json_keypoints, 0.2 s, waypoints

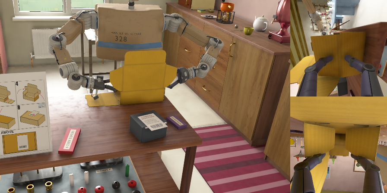R 481 -93 876, -11 98 -16, -99 -12 -1, 68, tips 0 -43 146, 0 41 146. L 441 128 884, 13 -97 -19, -3 19 -98, 31, tips 0 24 146, 0 -23 147. Base. Camera 1841 -256 1497, -88 19 -44, 18 98 6
{"right": {"points": [494.5, -210.5, 894.6, 524.6, -87.7, 876.2, 437.5, -97.8, 875.3], "thumb": [0.0, -43.3, 145.9], "index": [0.0, 40.9, 146.3]}, "left": {"points": [425.0, 245.2, 907.0, 439.9, 133.1, 859.4, 441.5, 123.7, 909.0], "thumb": [0.0, 24.0, 145.8], "index": [0.0, -23.1, 146.8]}, "base": [0.0, 0.0, 0.000]}

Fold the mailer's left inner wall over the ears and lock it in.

{"right": {"points": [492.9, -212.7, 886.5, 525.7, -89.7, 867.7, 433.7, -100.1, 867.4], "thumb": [0.0, -44.5, 146.0], "index": [0.0, 43.5, 146.3]}, "left": {"points": [426.2, 233.8, 926.7, 439.8, 131.4, 860.5, 442.7, 113.7, 907.8], "thumb": [0.0, 23.2, 145.9], "index": [0.0, -23.0, 147.0]}, "base": [0.1, -0.1, 0.000]}
